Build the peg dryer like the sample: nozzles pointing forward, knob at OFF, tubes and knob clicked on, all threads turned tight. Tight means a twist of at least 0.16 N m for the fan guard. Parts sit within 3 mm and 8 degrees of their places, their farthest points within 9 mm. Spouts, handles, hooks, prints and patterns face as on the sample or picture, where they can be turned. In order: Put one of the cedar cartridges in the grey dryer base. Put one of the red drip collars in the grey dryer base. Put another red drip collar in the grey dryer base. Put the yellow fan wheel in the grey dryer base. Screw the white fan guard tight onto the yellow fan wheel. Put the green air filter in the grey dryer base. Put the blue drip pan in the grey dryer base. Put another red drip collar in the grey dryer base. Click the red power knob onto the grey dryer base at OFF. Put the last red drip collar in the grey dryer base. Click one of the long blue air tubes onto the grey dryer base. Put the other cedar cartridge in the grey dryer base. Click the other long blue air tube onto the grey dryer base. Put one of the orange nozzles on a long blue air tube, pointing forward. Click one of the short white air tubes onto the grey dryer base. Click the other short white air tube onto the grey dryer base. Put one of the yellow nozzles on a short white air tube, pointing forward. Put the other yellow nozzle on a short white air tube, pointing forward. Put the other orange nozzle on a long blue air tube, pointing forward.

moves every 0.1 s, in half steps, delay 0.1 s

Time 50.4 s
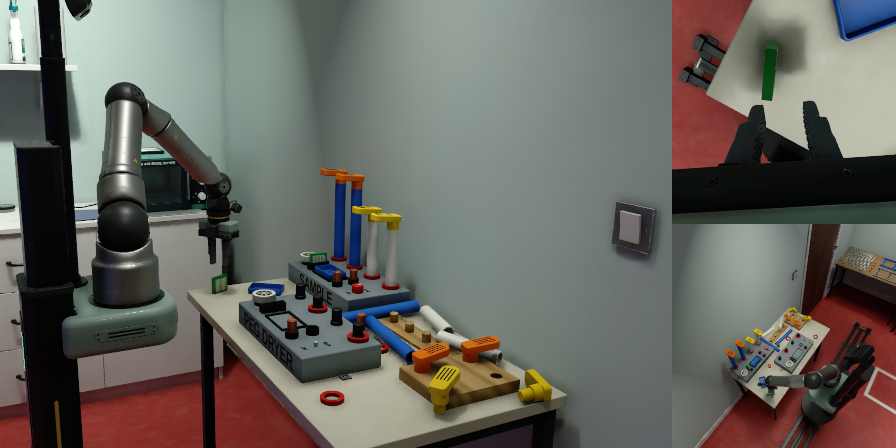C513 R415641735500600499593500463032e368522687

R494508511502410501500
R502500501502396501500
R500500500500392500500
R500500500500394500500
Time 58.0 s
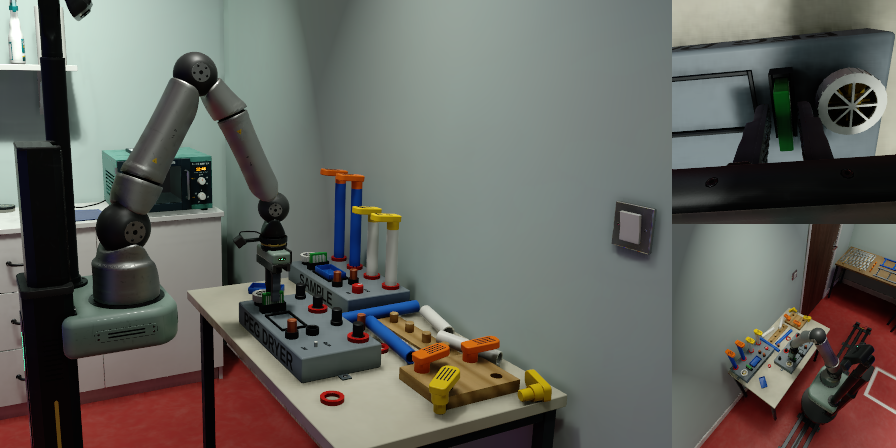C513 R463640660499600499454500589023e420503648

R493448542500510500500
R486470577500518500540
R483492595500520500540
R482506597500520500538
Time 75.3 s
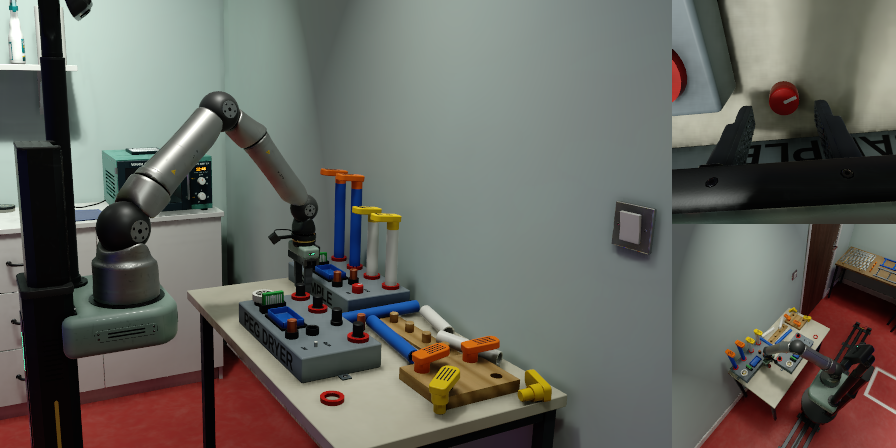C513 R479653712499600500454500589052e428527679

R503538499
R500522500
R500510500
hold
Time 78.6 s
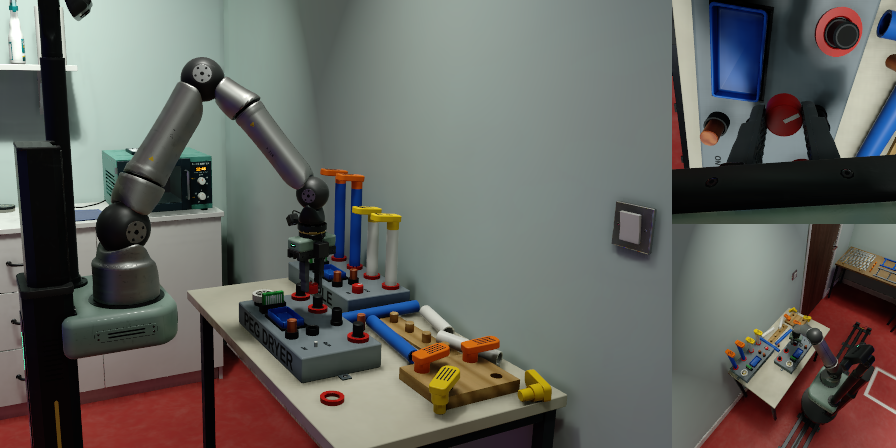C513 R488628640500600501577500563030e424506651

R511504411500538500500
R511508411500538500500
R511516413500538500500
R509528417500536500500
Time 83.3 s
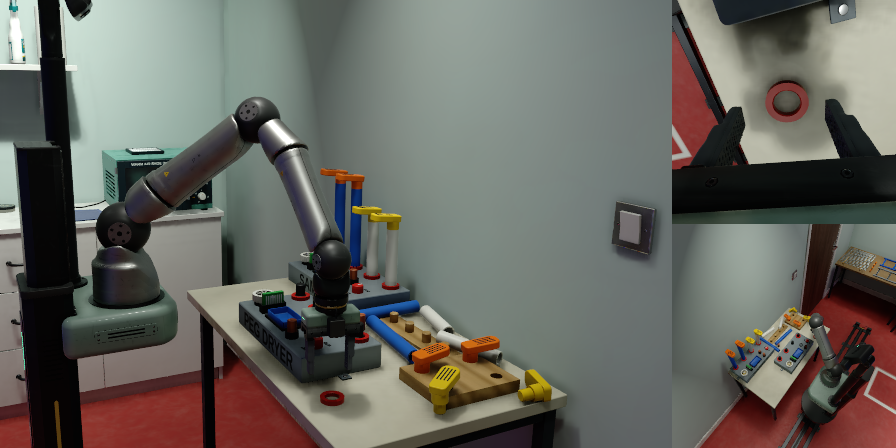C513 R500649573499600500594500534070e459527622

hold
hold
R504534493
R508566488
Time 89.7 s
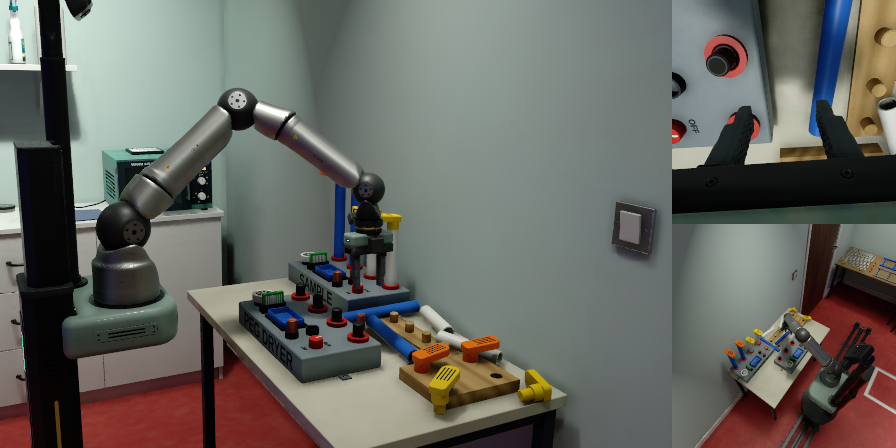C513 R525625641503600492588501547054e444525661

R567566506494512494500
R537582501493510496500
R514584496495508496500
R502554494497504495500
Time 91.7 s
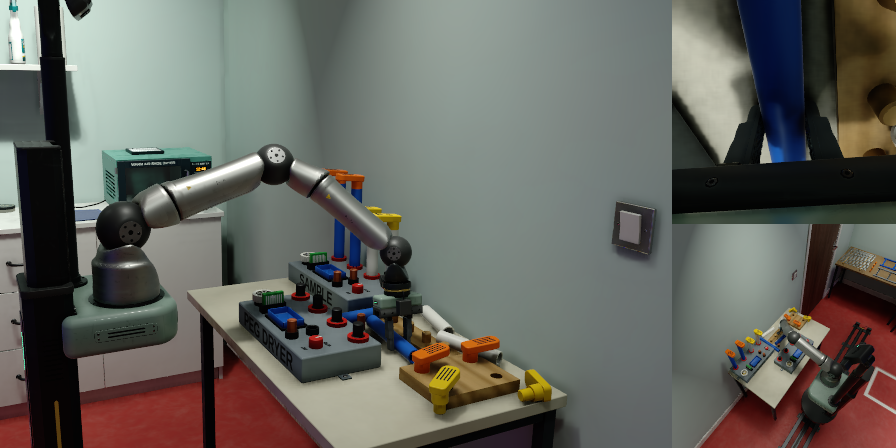C513 R541662637506599484593500536033e463556663

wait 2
R496470505507498504500
R491442516513496511500
R483436534522496515500
R476448551528496519500
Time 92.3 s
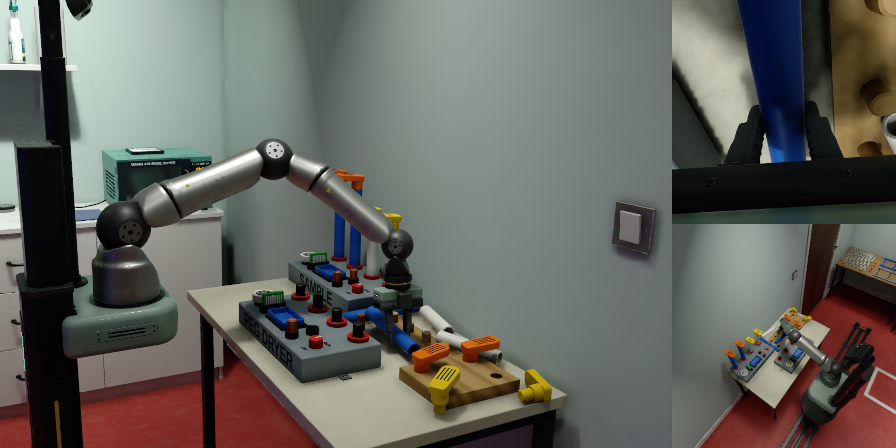C513 R540656638503599489593501538033e463551660

R471454560529496522500e499476477
R468458563531494522500e500484481
R466464569531494520500e502486480
R466466567531496520500
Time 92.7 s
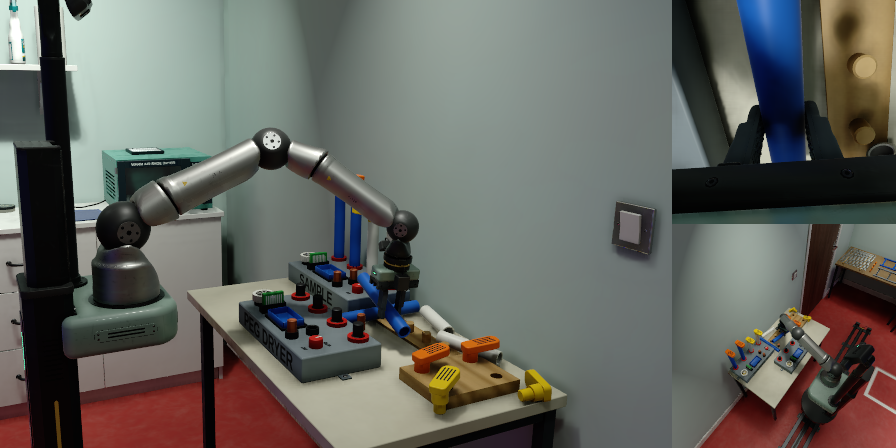C513 R534646651488599510590507542033e462545655

R464466568531496520500
R461466565531494520500
R456464561532494518500
R453464556530496518500
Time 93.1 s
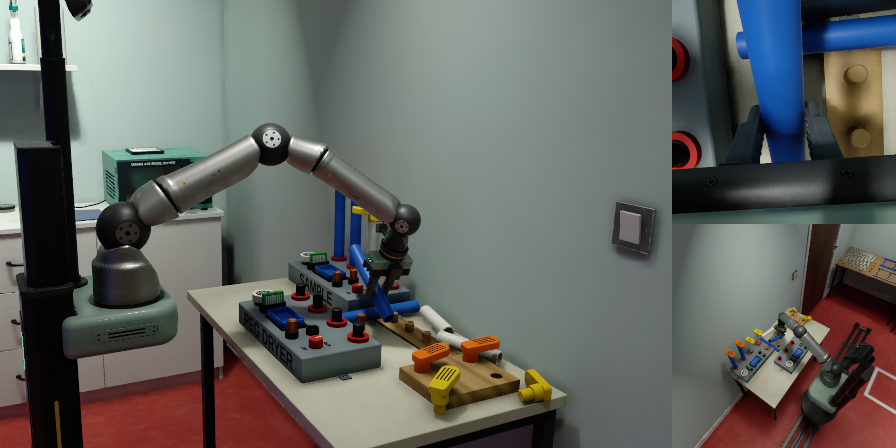C513 R525637667471590534587510548033e462541650

R448464551532496518500
R443462547532496518500
R439462540532496518500
R437462535532496518500
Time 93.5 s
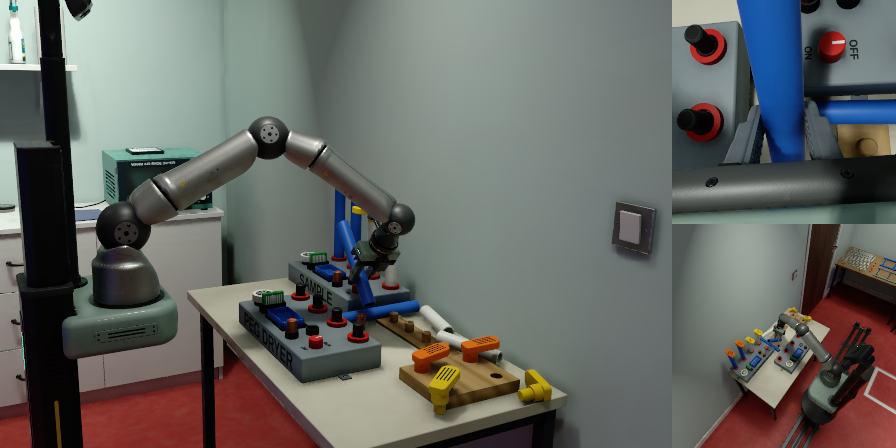C513 R515630677460577550585509552033e461538647

R435462528532496518500
R434460523532498518500
R431462518532498518500e492480487
R431464514533496517500
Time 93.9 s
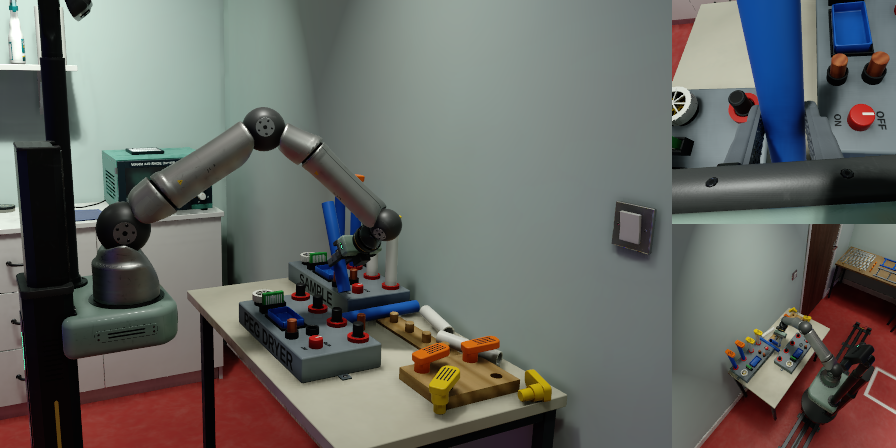C513 R500622684450557566582507556033e459532642

R428468515533496517500
R429470513532498518500
R434484511530500518500
R443498509529498515500
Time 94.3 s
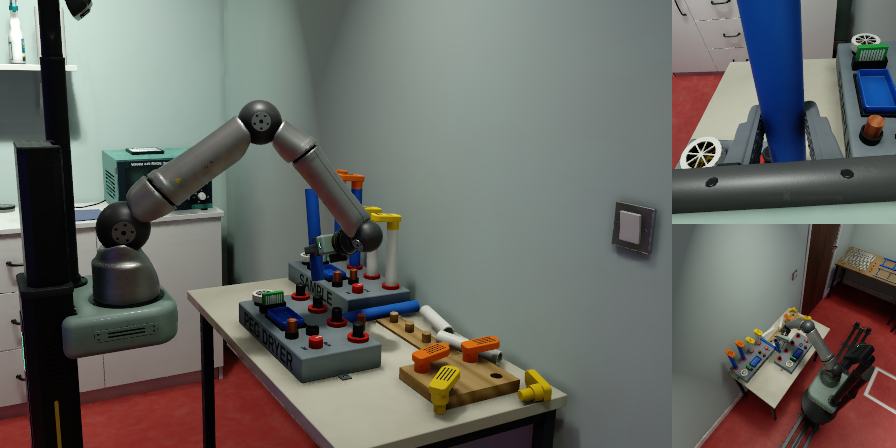C513 R485614687443532576580503559033e457529639

R465502506518498508500
R487502502507500504500
hold
R503500499500500500500
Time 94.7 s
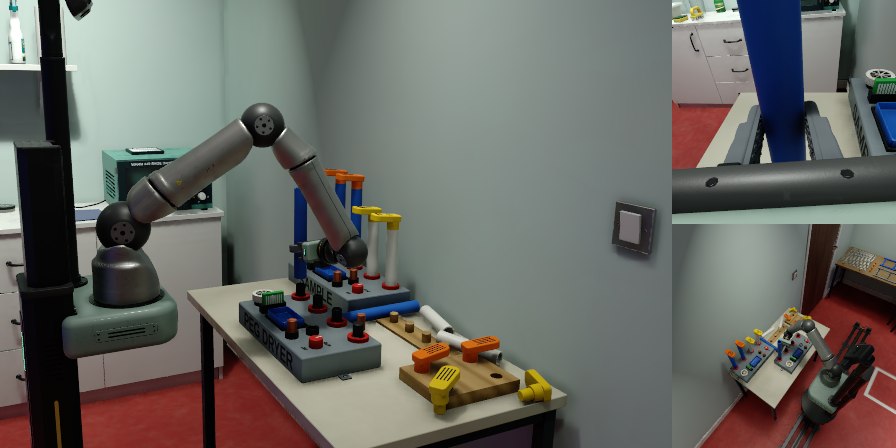C513 R476614688441517579580501560033e459530638

R502502501
R503516499
R503530499498500499500
R503534499
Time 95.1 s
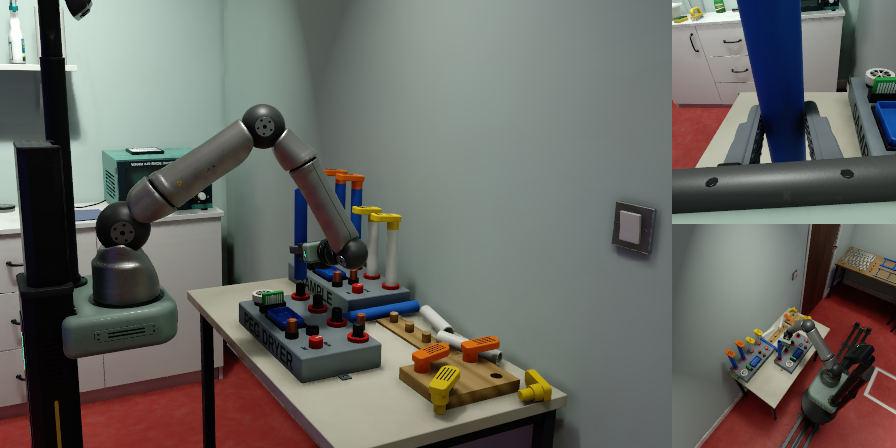C513 R477616688441517579580501560033e460531638

R502532501
R502534501
R500536500
R500524500
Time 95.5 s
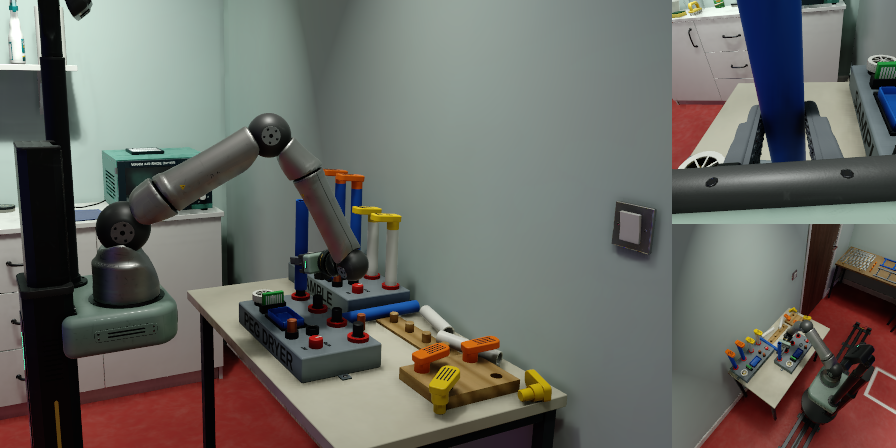C513 R477623688441517579580501560033e463537638

hold
hold
R500510500
R500518500
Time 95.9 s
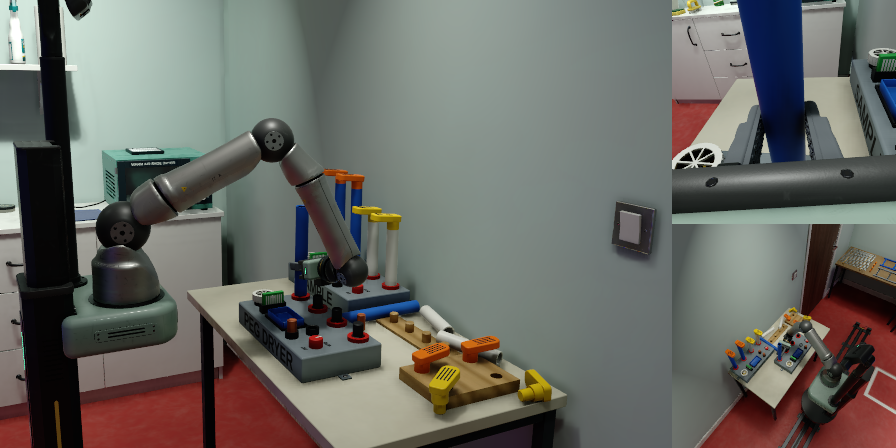C513 R477626688441517579580501560033e465539638

R500522500
R500526500
hold
hold
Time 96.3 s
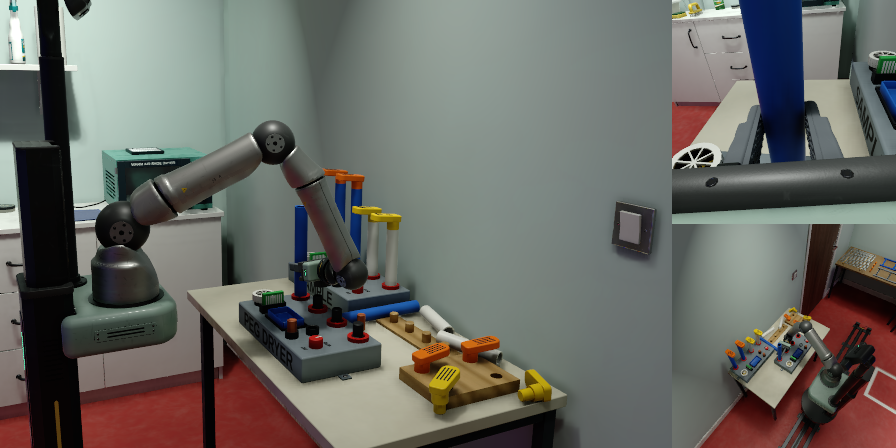C513 R477627688441515579580500560034e466540638

hold
R503508499
R503500499
R503498499
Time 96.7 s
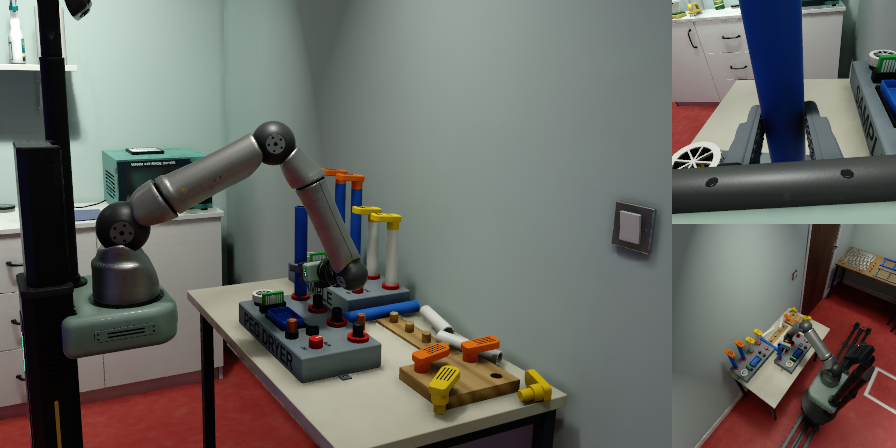C513 R477627688441516579580500560033e466540638

hold
hold
R502498501498500499512
hold
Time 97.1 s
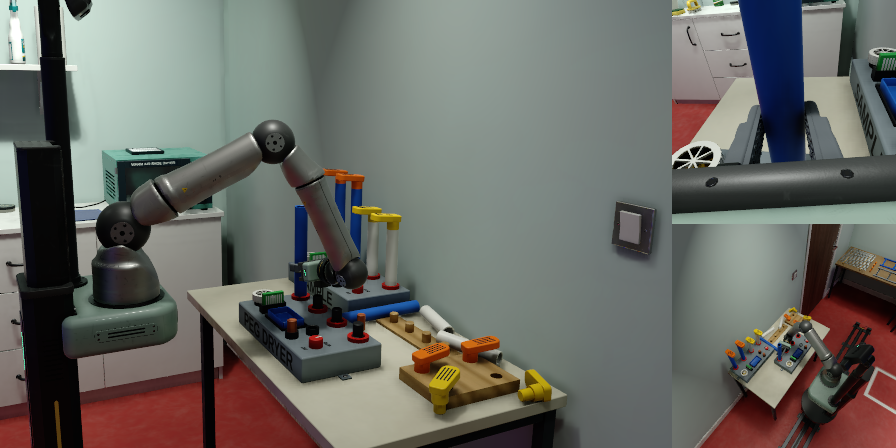C513 R477627688441517579580500560034e465540638

R501498498
hold
R508498488
R525494468
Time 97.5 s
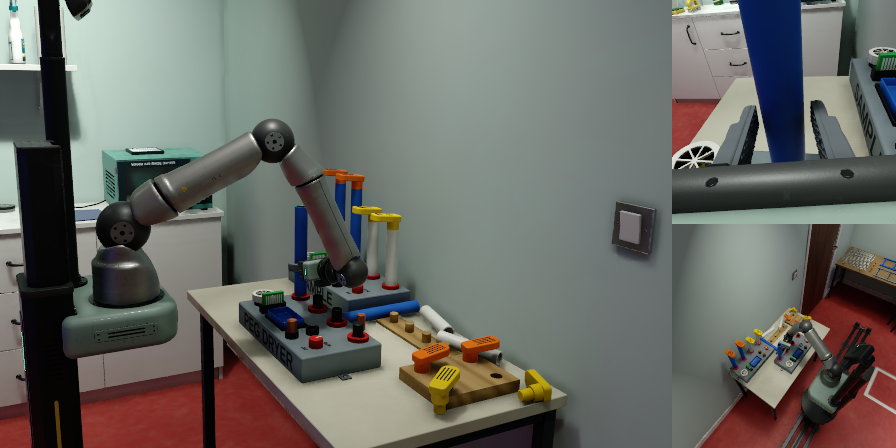C513 R477626688441517579580500560045e465539638

R535490454
R533490456e507508485
R522494469
R508498488
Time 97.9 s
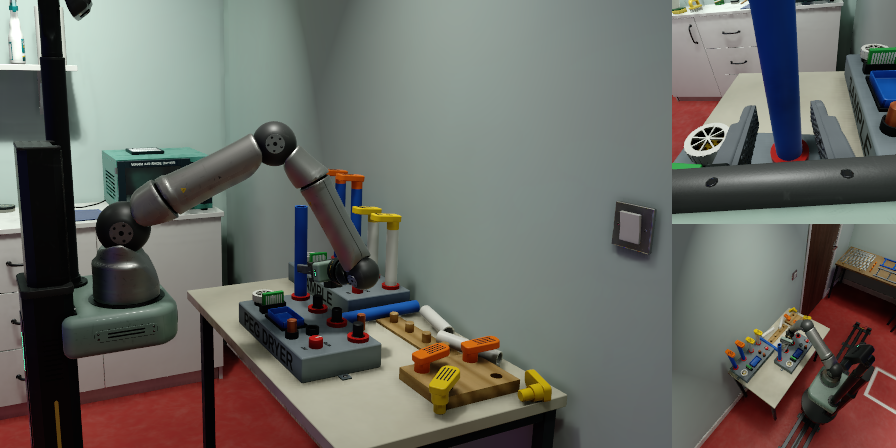C513 R484625679441518579580501560045e466540634

hold
R500500500
hold
B500497500
B500490500
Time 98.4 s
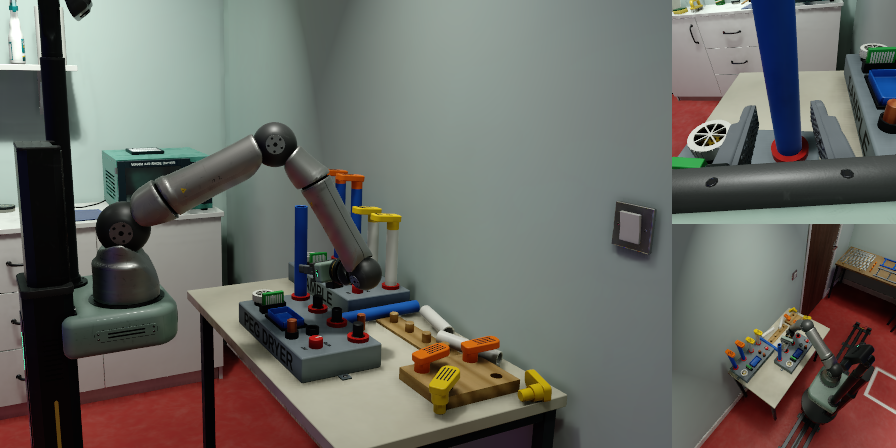C513 R485624678441518579580501560045e467541634

B500479500
B500468500
B499458500
B499449500
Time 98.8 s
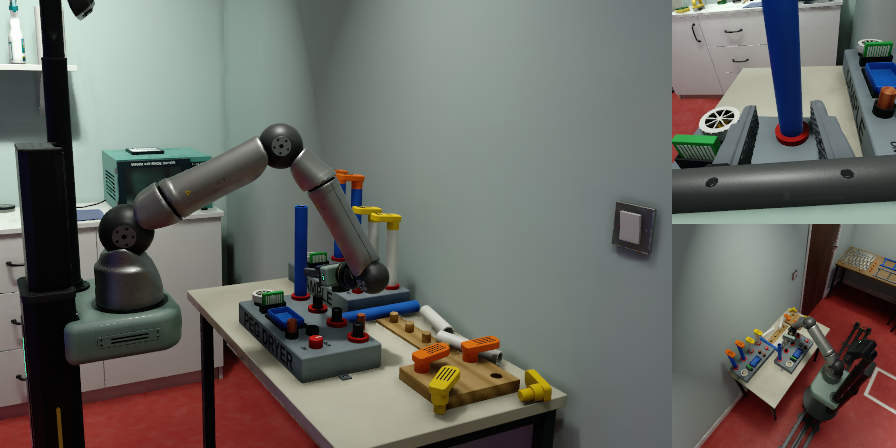C513 R490624669441518579580501560045e470541627

B500443500
B500438499
B499435499
B499434500
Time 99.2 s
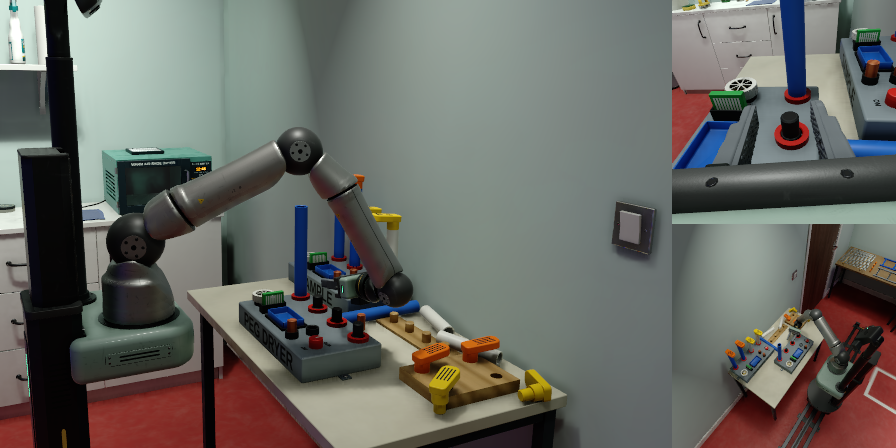C513 R502624646441518579580501560045e482541605

B500436500
B500439500
B500444500
B499450500
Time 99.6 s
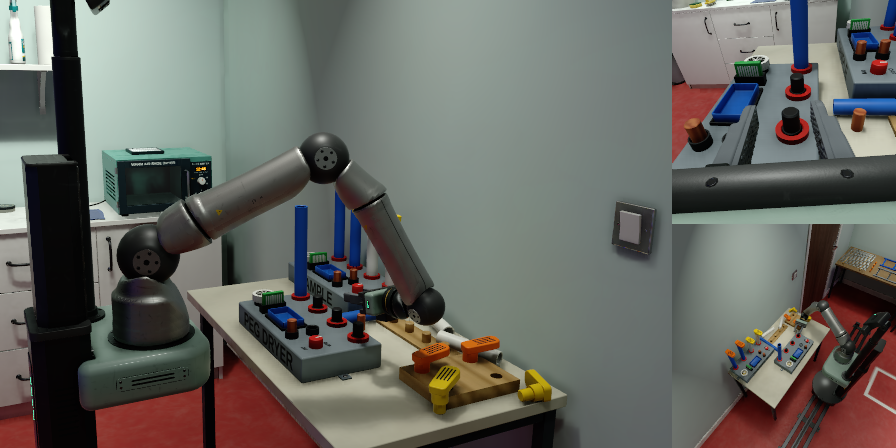C513 R516624618441517579580500560045e498541574

B499458500
B500467500
B500478500
B500489500
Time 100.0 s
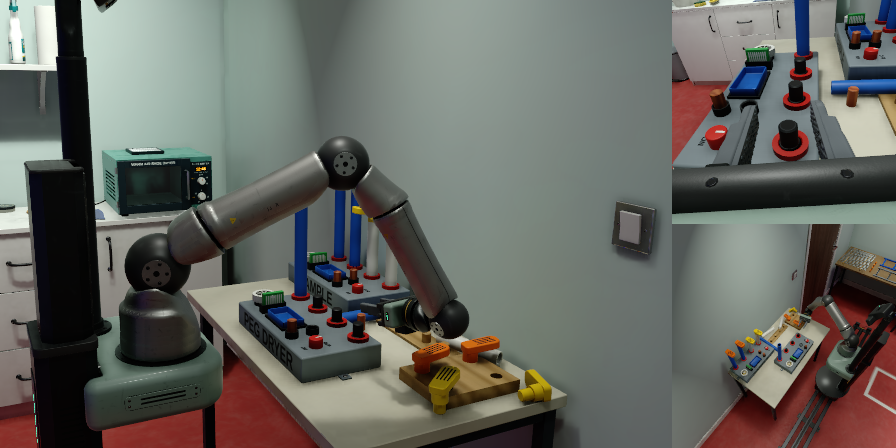C513 R523624606441517579580501560045e504541563

hold
hold
hold
hold
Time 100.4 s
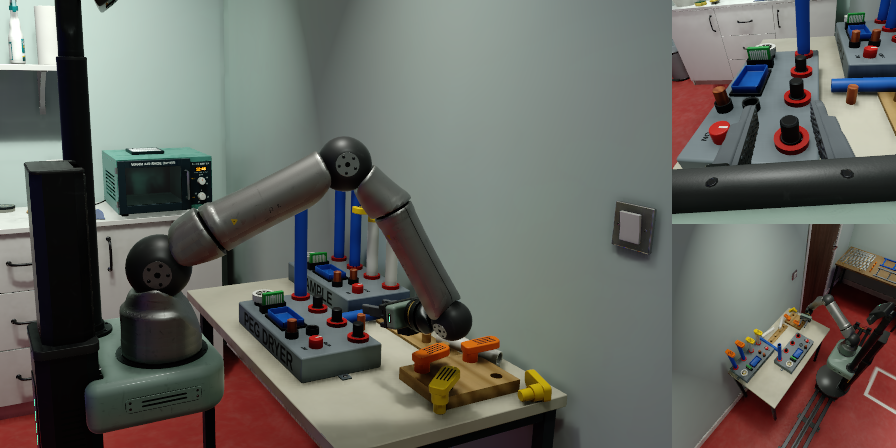C513 R523624605441518579580501560045e505541560

R499502504498500499497
R497508529488500490500
R493514555476500482500
R492516567471500478500
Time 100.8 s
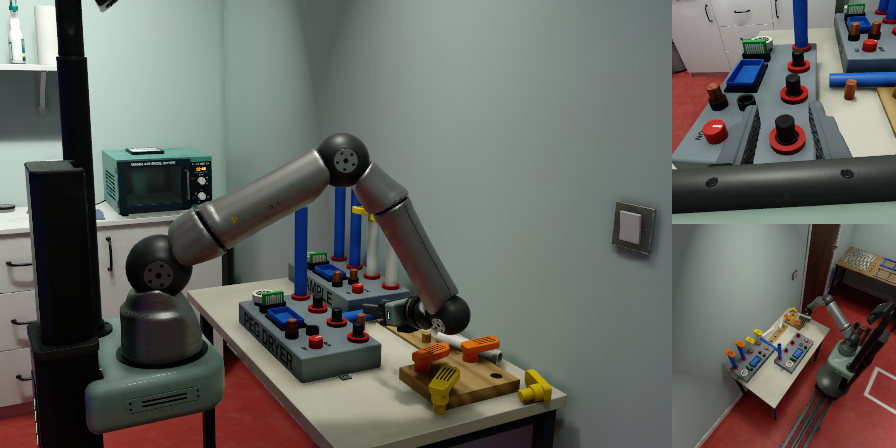C513 R523626609442525578580500560042e504539562

R494516565471500478500
R495516563469500478500
R493518563469500478500
R493516563472500476500
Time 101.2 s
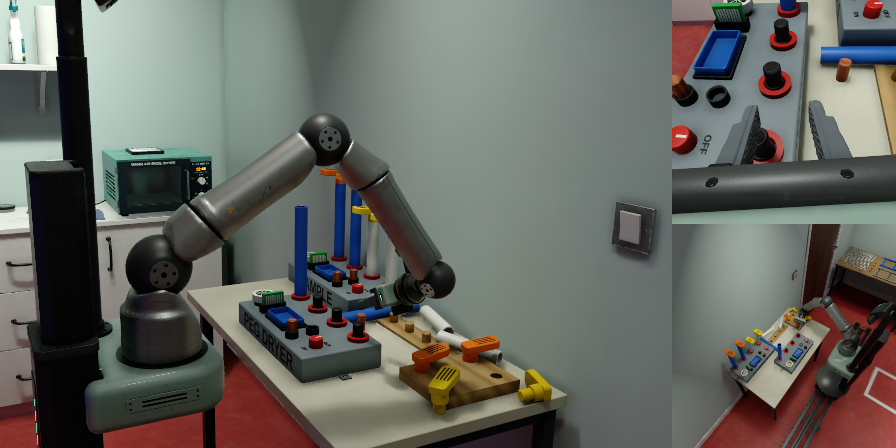C513 R522629623448551569580501560042e495531573

R495516563472500476500
R495514563469502478500
R495516563469502478500
R495514561471500478500
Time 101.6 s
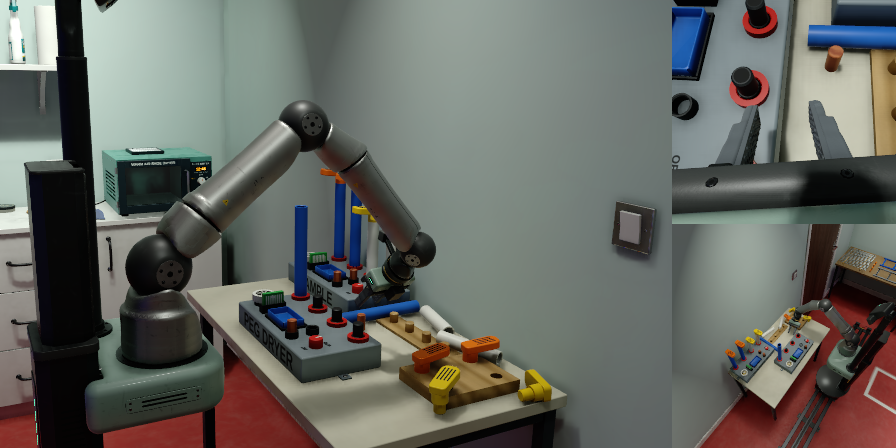C513 R520633637459573555580501559042e485526585

R495514561471500478500
R495514561472500476500e444504564
R495514561472500476500
R495514561469500478500
